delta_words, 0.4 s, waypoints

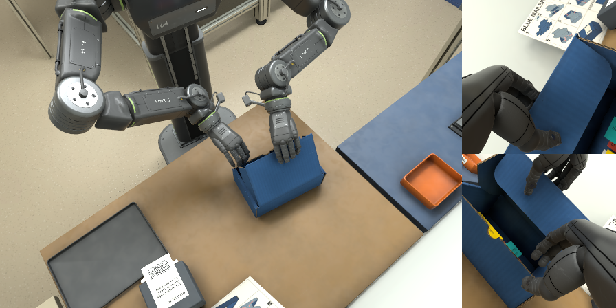R -27 841 447, 27 93 -26, 65 -38 -66, 24, tips 13 21 104, 18 58 105, 3 56 105, -11 58 103, -24 56 92. L 84 778 408, 20 90 -39, 1 39 92, 27, tips 13 -10 104, 18 -51 106, 3 -48 106, -10 -43 102, -24 -45 92. Base. Camera 938, -5 88 47, 100 6 0

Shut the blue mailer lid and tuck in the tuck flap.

R left 43 up 18 near 2 tipnear 3 ccw 7 tipright 3 open 2t500499500i500500500m500502500r500501499l501504500 L left 9 down 17 away 13 tipnear 11 tipright 5 close 14t499498500i500503499m500500500r500500500l500500500 B500500500
